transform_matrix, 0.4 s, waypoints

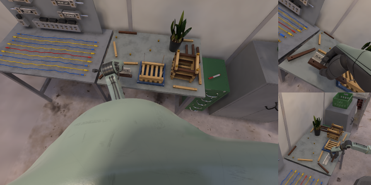R 642 48 113, 5 5 -100, 93 -35 3, 12, tips 19 38 149, 31 69 151, 8 70 150, -14 51 68. Base. Camera 91 -12 878, 43 -8 -90, -19 -98 0
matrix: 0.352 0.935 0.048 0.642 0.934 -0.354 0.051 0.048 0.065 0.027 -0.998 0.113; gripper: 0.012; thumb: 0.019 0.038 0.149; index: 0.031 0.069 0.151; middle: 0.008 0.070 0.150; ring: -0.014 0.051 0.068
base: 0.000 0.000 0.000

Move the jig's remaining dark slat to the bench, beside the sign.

matrix: 0.352 0.934 0.051 0.642 0.934 -0.355 0.051 0.048 0.066 0.030 -0.997 0.072; gripper: 0.000; thumb: 0.024 0.066 0.139; index: 0.028 0.053 0.146; middle: 0.007 0.058 0.145
